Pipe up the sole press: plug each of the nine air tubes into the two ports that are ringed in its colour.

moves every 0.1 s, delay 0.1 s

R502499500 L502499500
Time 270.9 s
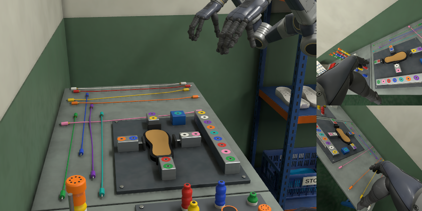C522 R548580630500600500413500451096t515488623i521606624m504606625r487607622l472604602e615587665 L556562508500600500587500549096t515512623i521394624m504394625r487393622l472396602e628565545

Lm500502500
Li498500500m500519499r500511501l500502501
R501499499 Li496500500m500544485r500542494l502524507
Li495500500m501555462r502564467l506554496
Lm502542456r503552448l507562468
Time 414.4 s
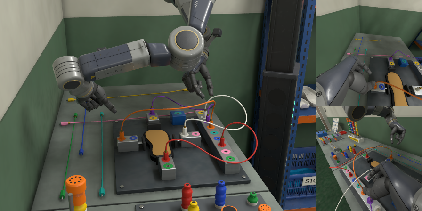C522 R539606536540577450422500437012t515527625i515565625m507544574r490540566l479539560e511531641 L464606505558577527548494413010t514471624i515435625m507457570r490459562l478460556e519558483

Lm499500502r500500502
Lm500500502
Lm500500502r500500502l501500502
hold
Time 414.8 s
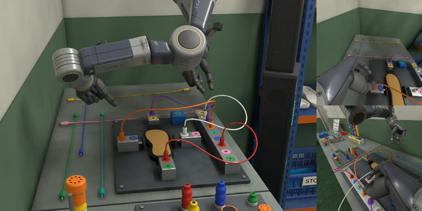C522 R539603536541577451422501437012t515528624i515565625m507544574r490540566l479539560e510528641 L464603506558577527548494413011t514472624i515434625m506457573r490459565l478460558e519557482

L502500500
R501500499 Ll500501501
hold
L501500501
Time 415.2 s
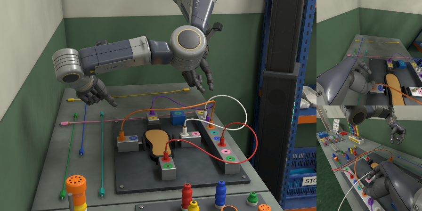C522 R539603536541577451422501437012t515528624i515565625m507544574r490540566l479539560e510528640 L464603505558577527548494413011t514472624i515434625m506457574r490459566l478460559e519557482

Ll501500500
R502500501
R500500501500501501500
R491501503501503503500
R475501506502506507500
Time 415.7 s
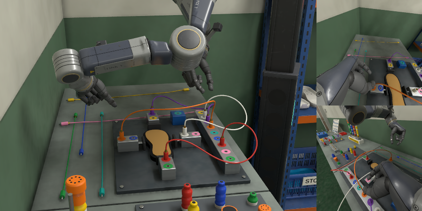C522 R538604536540577450422500438012t515528624i515565625m507544574r490540566l479539560e510529640 L464603505558577527548494413011t514472624i515434625m506457574r490459566l479461560e519557482

R456501512504510513500e501498512
R438501521507514518500e503500518
R425501534511518521500e504500521
R415499549515521523500e505498524
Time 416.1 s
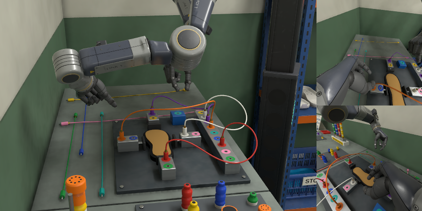C522 R510605545508588454412484455012t515528624i515565625m507544574r490540566l479539560e511528648 L464604505558577527548494413011t514472624i515434625m506457574r490459566l479461560e519557482

R411496567521525523500e507499526
R414492586526528521500e509499528
R424489604531529518500e511499529
R436484621534531512500e514499531
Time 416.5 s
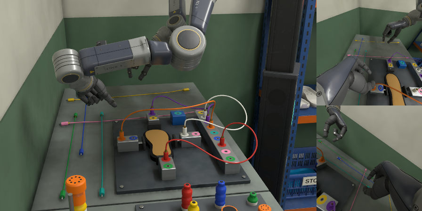C522 R470602582467594495408467481012t515528624i515565625m507544574r490540566l479539560e515527660 L464604505558577527548494413011t514472624i515434625m506457574r490459566l479461560e519557482

R448478636533534505500e520499538
R465475645530536499500e526501541
R488475645526536493500e529502539
R509477636522534487500e530501535
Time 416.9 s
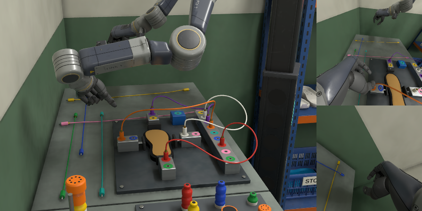C522 R453593637475585546406467511012t515528624i515565625m507544574r490540566l479539560e522527674 L464603505558577527548494413011t514472624i515434625m506457574r490459566l479461560e519557482

R525479620517531484500e530501530
R535482600513527484500e527501524
R538486579509523485500e524501519
R535489558505518487500e519500514
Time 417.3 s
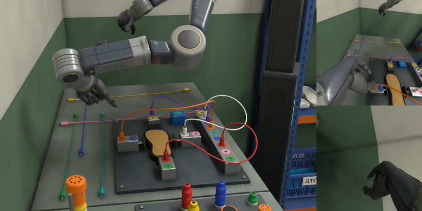C522 R465584687519572567413482545012t515528624i515565625m507544574r490540566l479539560e535527688 L464603506558577527548494413011t514472624i515434625m506457574r490459566l479461560e519557482

R527492539503513491500e513500509
R516495521501507495500e507502504
R507498508e502501501
hold
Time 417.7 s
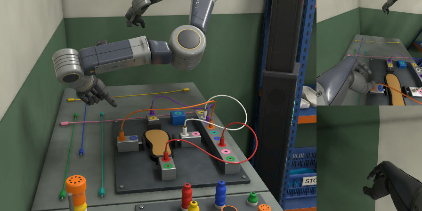C522 R475581702538567564419490558012t515528624i515565625m507544574r490540566l479539560e542527693 L464603506558577527548494413011t514472624i515434625m506457574r490459566l479461560e519557482

hold
hold
L500495506497498506500
L498491512494495513500
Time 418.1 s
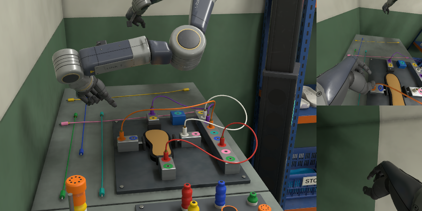C522 R475581702538567564419490558012t515528624i515565625m507544574r490540566l479539560e542527693 L464603506557577527549494413011t514472624i515434625m506457574r490459566l479461560e519557482

L496490517493494516500
L493491521493494515500
L491491525493494515500
L489492528493494515500
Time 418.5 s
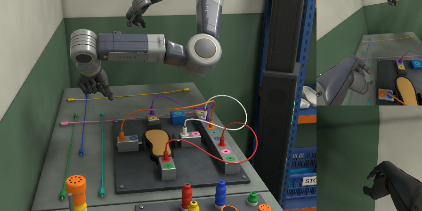C522 R475581702538567564419490558012t515528624i515565625m507544574r490540566l479539560e542527693 L460600513536591521557497418011t514472624i515434625m506457574r490459566l479461560e529563484

L487492531492494515500
L487491533491495515500e506509510
L486491535491495514500
L485491536492494514500
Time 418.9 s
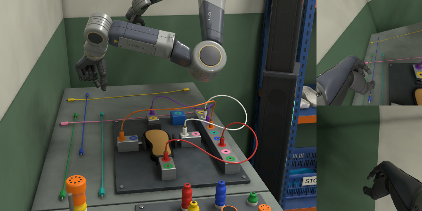C522 R475581702538567564419490558012t515528624i515565625m507544574r490540566l479539560e542527693 L453597527513599511564500423011t514472624i515434625m506457574r490459566l479461560e533568489

L484491539492494515500
L483491541491494514500
L482491542490495514500
L481491543490495514500
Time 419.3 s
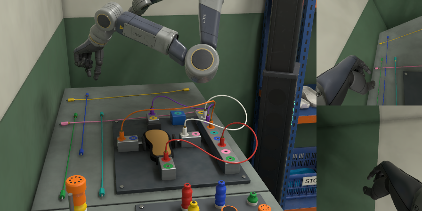C522 R475581702538567564419490558012t515528624i515565625m507544574r490540566l479539560e542527693 L444593543493600497570503429011t515472624i515434625m506457574r490459566l479461560e531572495

L480491544490494514500
L480492545489494513500
L480492545489495512500e457491519
L479492545490495512500e455488523
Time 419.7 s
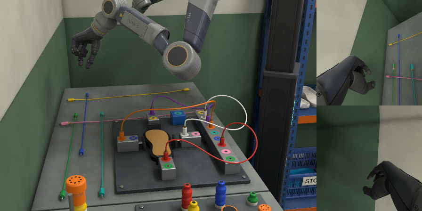C522 R475581702538567564419490558012t515528624i515565625m507544574r490540566l479539560e542527693 L434589562475595480575506434011t515472624i515434625m506457574r490459566l479461560e518571501

L478492544490495511500e455486529
L478492544491495511500e457483535
L478492544492496510500
L478492544493496508500
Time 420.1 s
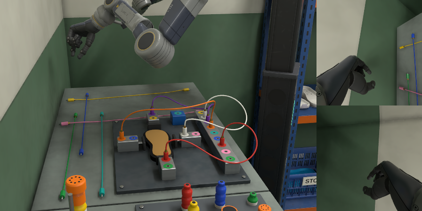C522 R475581702538567564419490558012t515528624i515565625m507544574r490540566l479539560e542527693 L423586582462586465578509438011t515472624i515434625m506457574r490459566l479461560e498565513

L479494543495498505500
L480497539498499503500
L488499522
L496500506500500500500
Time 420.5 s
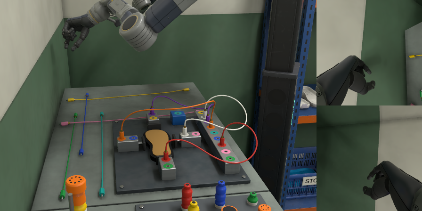C522 R475581702538567564419490558012t515528624i515565625m507544574r490540566l479539560e542527693 L413584600458581458580511440011t515472624i515434625m506457574r490459566l479461560e485557531

L500500497
hold
hold
hold
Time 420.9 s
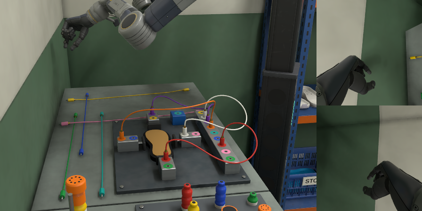C522 R475581702538567564419490558012t515528624i515565625m507544574r490540566l479539560e542527693 L413584600458581458580510440011t515472624i515434625m506457574r490459566l479461560e485556533

L500500498
L500500498
L500500498
L501500498
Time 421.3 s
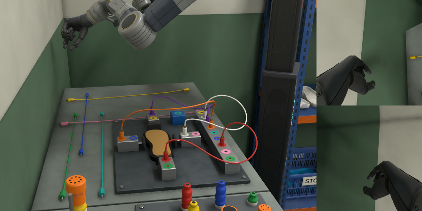C522 R475581702538567564419490558012t515528624i515565625m507544574r490540566l479539560e542527693 L413584599458581458580510440011t515472624i515434625m506457574r490459566l479461560e485556533

hold
hold
R501499499 B499500503
B498501510
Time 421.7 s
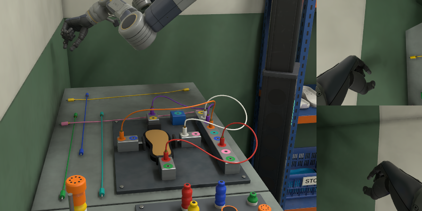C522 R475581702538567564419490558012t515528624i515565625m507544574r490540566l479539560e542527693 L413584599458581458580510440011t515472624i515434625m506457574r490459566l479461560e485556532

B495502521
B492504533
B489505544
B487505553
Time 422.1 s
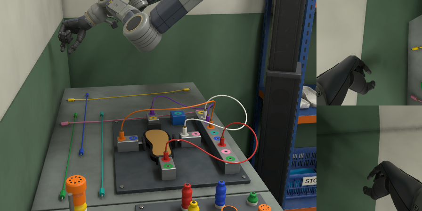C522 R468582692533567567415490552012t515528624i515565625m507544574r490540566l479539560e537527689 L413584585462581455584510447011t515472624i515434625m506457574r490459566l479461560e489556525

B484506561
B483507567
B482507572
B481506576
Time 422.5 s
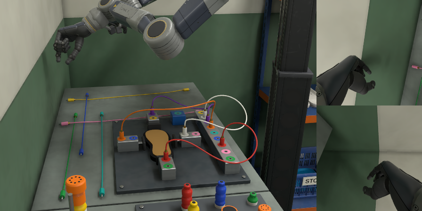C522 R452581658517567572406490532012t515528624i515565625m507544574r490540566l479539560e518527669 L422584541472581448594510466011t515472624i515434625m506457574r490459566l479461560e511556499

B480507577
B481507577
B482507575
B482506571
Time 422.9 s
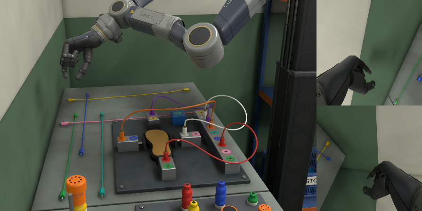C522 R444581624502567575401490512012t515528624i515565625m507544574r490540566l479539560e508527652 L439584504484581443599510486011t515472624i515434625m506457574r490459566l479461560e531556483

B483506565
B485506559
B488505551
B490504541
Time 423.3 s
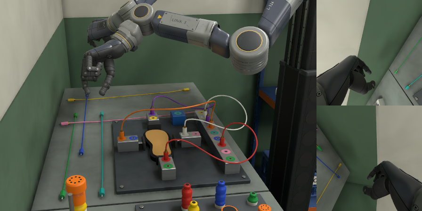C522 R443581592488567574401490492012t515528624i515565625m507544574r490540566l479539560e500527631 L461584473495581441599510506011t515472624i515434625m506457574r490459566l479461560e557556470

B493503531
B495502520
hold
hold
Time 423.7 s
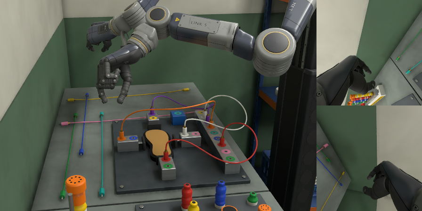C522 R444581578481567572402490484012t515528624i515565625m507544574r490540566l479539560e498527620 L473584461500581441598510514011t515472624i515434625m506457574r490459566l479461560e570556466

hold
hold
hold
hold
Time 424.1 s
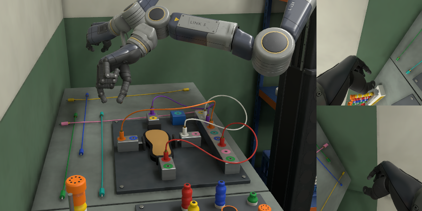C522 R444582579482567572402490484012t515528624i515565625m507544574r490540566l479539560e498527620 L472584462500581441599510514011t515472624i515434625m506457574r490459566l479461560e570556466

R502499500
R501503500e500504498 L501503500e499503501
R501511500e500512498 L501511500e498511501
R501519500e500519498 L501519501e499518500
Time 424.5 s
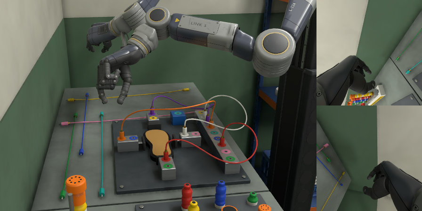C522 R444583579482567572402490484012t515528624i515565625m507544574r490540566l479539560e498528620 L472585462500581441599510514011t515472624i515434625m506457574r490459566l479461560e570556466

R501524500e500523498 L501524500e499521501
R501524500e500523498 L501524500e500521501
R502521500e500522498 L501521500e499520501
R502519500e500521499 L502519500e499520500
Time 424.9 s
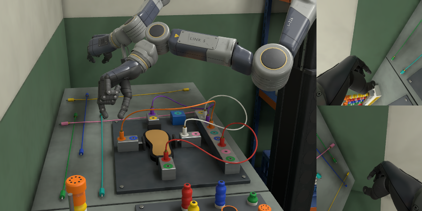C522 R444593579482567572402490484012t515528624i515565625m507544574r490540566l479539560e498537620 L472596462500581441599510514011t515472624i515434625m506457574r490459566l479461560e570565466

R501519500e500521499 L502519500e499520500
R501516500e499519499 L501516500e498519500
R501509500e499513500 L501509500e497514499
hold
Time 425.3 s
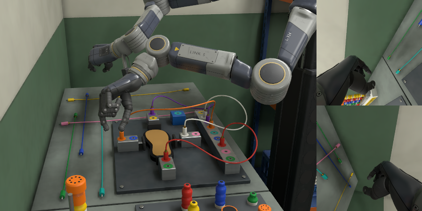C522 R444601579482567572402490484012t515528624i515565625m507544574r490540566l479539560e498546620 L472604462500581441599510514011t515472624i515434625m506457574r490459566l479461560e570574466

hold
hold
hold
hold
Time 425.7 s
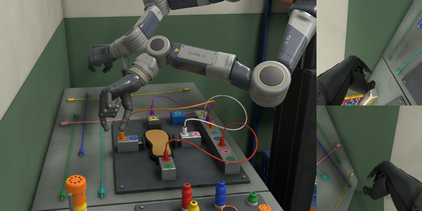C522 R444601579482567572402490484012t515528624i515565625m507544574r490540566l479539560e498547620 L472604462500581441599510514011t515472624i515434625m506457574r490459566l479461560e570576466

R500511500 L490507492
R500523500 L480515485
R499532500 L479525485500499500500
R499537500e504517490 L484534489
